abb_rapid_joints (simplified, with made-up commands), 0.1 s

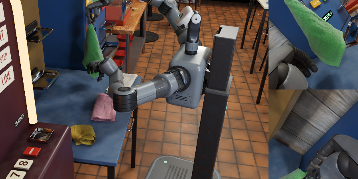R joints 125 60 -94 69 -81 69 -146, 656 -102 1141, 14 1 -99, 99 4 14, 0, tips 17 37 124, 24 53 125, 6 50 126, -13 48 121. L joints 59 85 -64 137 36 -32 59, 542 76 900, 33 -25 -91, -71 57 -42, 46, tips 17 -16 123, 26 -78 125, 6 -78 125, -15 -79 121. Torso joints 472. Base. Camera -198 1521 1705, 29 -83 -48, -94 -35 3
T_ROB_R: MoveAbsJ [124.9,60.0,-94.1,69.0,-80.6,69.5,-146.2], v10, fine, tool0;
T_ROB_R: g_MoveTo 0.0;
T_ROB_R: Set_thumb [16.5,37.2,124.3];
T_ROB_R: Set_index [24.0,52.6,125.3];
T_ROB_R: Set_middle [5.6,49.6,125.6];
T_ROB_R: Set_ring [-12.6,47.6,120.9];
T_ROB_L: MoveAbsJ [58.7,84.6,-63.7,136.8,36.3,-32.3,59.2], v10, fine, tool0;
T_ROB_L: g_MoveTo 46.1;
T_ROB_L: Set_thumb [17.0,-15.6,123.3];
T_ROB_L: Set_index [26.4,-78.1,124.8];
T_ROB_L: Set_middle [5.6,-78.2,124.9];
T_ROB_L: Set_ring [-15.4,-78.5,121.1];
Set_torso [471.6];
Set_base [0.0,0.0,0.0];

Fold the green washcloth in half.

T_ROB_R: g_MoveTo 0.3;
T_ROB_R: Set_thumb [21.4,73.8,105.8];
T_ROB_R: Set_index [21.9,31.4,115.2];
T_ROB_R: Set_middle [5.6,36.8,118.7];
T_ROB_R: Set_ring [-13.0,47.8,120.8];
T_ROB_L: MoveAbsJ [58.7,84.5,-63.7,136.9,36.3,-32.4,59.3], v10, fine, tool0;
T_ROB_L: g_MoveTo 46.4;
T_ROB_L: Set_thumb [17.3,-15.6,123.6];
T_ROB_L: Set_index [26.1,-78.7,124.8];
T_ROB_L: Set_middle [5.6,-78.1,124.9];
T_ROB_L: Set_ring [-15.0,-78.6,121.0];
Set_base [-0.2,0.0,0.0];
